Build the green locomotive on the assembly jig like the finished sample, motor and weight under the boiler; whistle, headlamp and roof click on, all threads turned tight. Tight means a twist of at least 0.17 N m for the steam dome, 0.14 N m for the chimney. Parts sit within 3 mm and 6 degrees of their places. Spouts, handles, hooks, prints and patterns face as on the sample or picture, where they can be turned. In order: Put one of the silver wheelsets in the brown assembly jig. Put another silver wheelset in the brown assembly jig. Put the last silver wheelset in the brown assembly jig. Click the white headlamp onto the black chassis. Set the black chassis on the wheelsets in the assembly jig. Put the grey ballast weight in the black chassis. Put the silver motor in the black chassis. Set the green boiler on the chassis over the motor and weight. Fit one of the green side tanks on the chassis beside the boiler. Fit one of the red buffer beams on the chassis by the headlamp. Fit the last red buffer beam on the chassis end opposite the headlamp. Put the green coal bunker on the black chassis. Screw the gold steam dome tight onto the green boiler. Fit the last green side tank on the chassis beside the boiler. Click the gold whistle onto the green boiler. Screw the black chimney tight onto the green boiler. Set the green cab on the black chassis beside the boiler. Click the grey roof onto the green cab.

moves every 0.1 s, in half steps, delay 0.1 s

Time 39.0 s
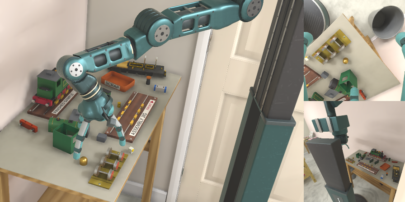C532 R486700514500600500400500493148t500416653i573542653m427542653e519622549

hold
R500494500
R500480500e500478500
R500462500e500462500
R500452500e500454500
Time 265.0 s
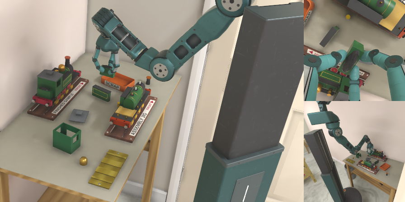C532 R488704627500600503469503405024t500477653i516509651m484509651e541673584

B447502502
B456502502
B466502502
B476502504
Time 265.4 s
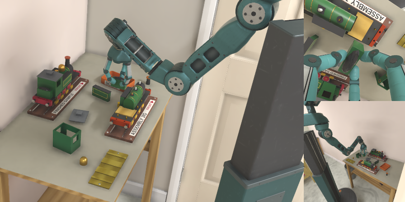C532 R499704609500600503468503405024t500477653i516509651m484509651e550673568

B487502504
hold
hold
hold
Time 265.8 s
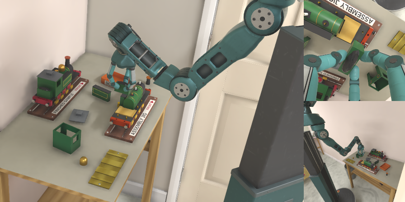C532 R501704604500600503469503405024t500477653i516509651m484509651e551673564

hold
hold
hold
hold
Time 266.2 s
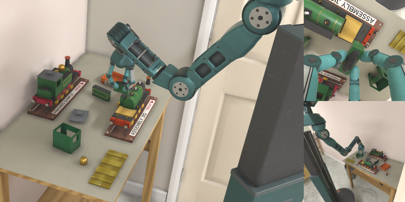C532 R501704605500600503469503405024t500477653i516509651m484509651e552673565

hold
hold
R500510497 B500500500
R504522492
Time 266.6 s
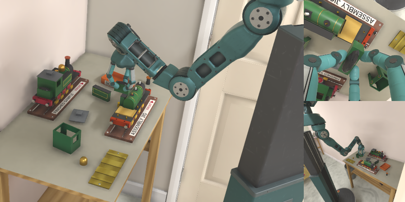C532 R501704605500600503468503405024t500477653i516509651m484509651e552673564

R507538486499498498500
R509548485499496498500
R510556484
R509556482501498502500
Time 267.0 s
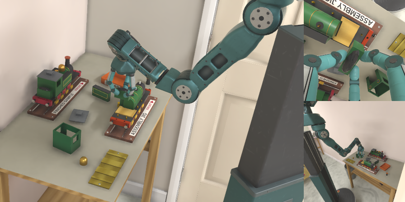C532 R502713603501600502470502405024t500477653i516509651m484509651e556675562

R510550484501498502500
R508542488
R504532492498498501500
R502524496
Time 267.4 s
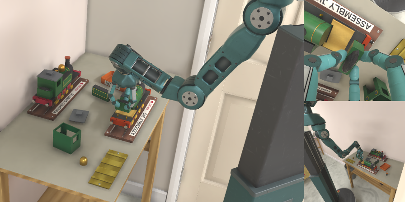C532 R504723600500600503471503404024t500477653i516509651m484509651e560678560

R502512499501498502500
hold
hold
hold
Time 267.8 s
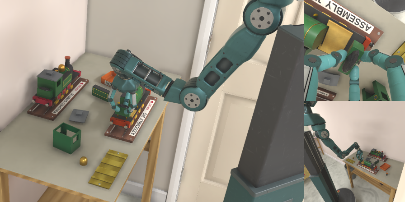C532 R504725599500600503472503404024t500477653i516509651m484509651e561678559

R500502500502500499500
R499506498507500496500
R499510498510500497500
R500512497
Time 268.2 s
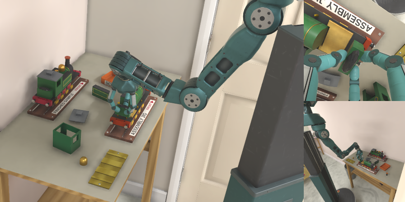C532 R504726599501600507472507404024t500477653i516509651m484509651e560678559

R502512499
R500512500
R500512500
R502512499
